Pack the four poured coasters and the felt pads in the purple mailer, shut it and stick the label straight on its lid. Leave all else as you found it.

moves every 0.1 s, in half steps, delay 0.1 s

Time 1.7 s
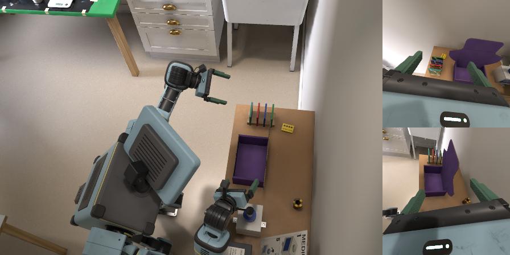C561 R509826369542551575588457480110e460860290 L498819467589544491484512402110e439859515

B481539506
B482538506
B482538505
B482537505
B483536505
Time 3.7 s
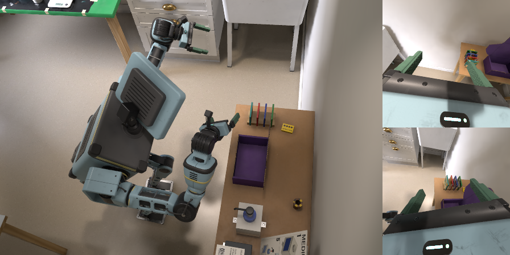C561 R496826436538551577589457485110e452860354 L480820534590544495489512401110e418859578

hold
hold
hold
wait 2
L504504500
L511508498497498501500
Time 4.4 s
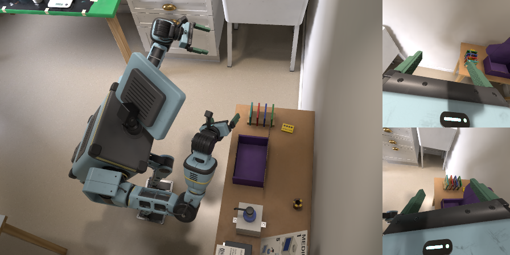C561 R496826436538551577589457485110e452860354 L480819533590544495489512401110e418859578

L519514496
L523518496497496503500e512508496
L526522493495496502500
L531526490495496502500
L537532488494496504500e512512496
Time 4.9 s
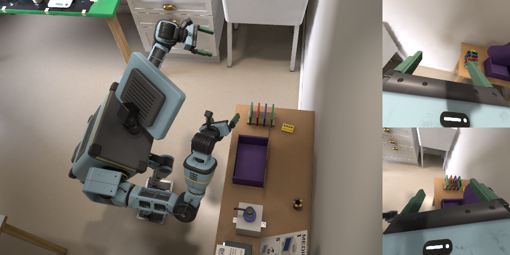C561 R496826436538551577589457485110e451860354 L485823532589545496491509401110e420861577

L539536487494494504500e517514494
L543540482495494502500e520520493
L545546478495496502500e521520489
L546550475494496504500e521520491
L546554468494496504500e523520490
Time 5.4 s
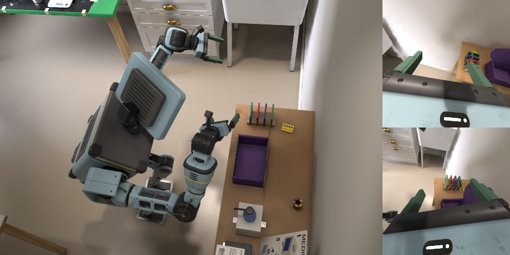C561 R496826436538551577589457485110e452860354 L496834528588548498496504400110e424865575

L544556463497498503500
L542558458497500503500
L539560455e525520484
L535562451e523516485
L532562448497502501500e519512488
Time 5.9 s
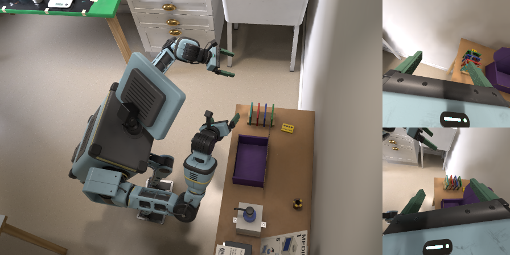C561 R496826436538551577589457485110e452860354 L508849518586551498498500400110e431870571

L528562444e523512485
L524562443500504500500e523514483
L518560441500506500500e523514483
L513556443500508500500e521512484
L509554443501508498500e519510484
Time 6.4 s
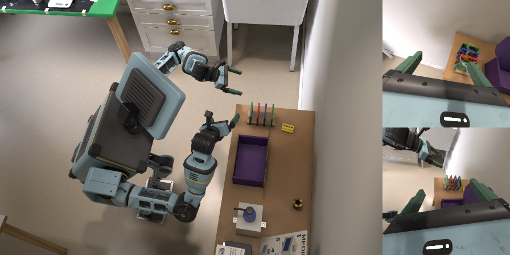C561 R496826436538551577589457485110e452860354 L515866503586551495495499400110e437874567

L505552446501508498500e516508487
L501548447501508498500e518506486
L499544451500508500500e518506487
L497538456500508500500e516504487
L495534462501508498500e511506489
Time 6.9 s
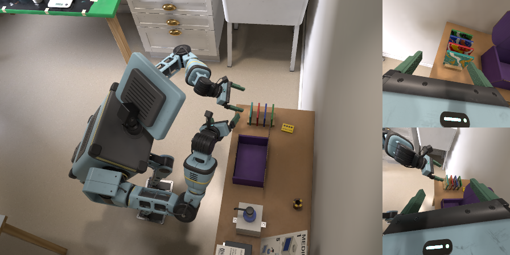C561 R496827436538551577589457485110e452860354 L517880488586551489488499401110e443876562

L493530467501508498500e507504492
L494526472500506500500e509502493
L496518477500504500500e509500493
L497512484e506500496
L497508492500502500500
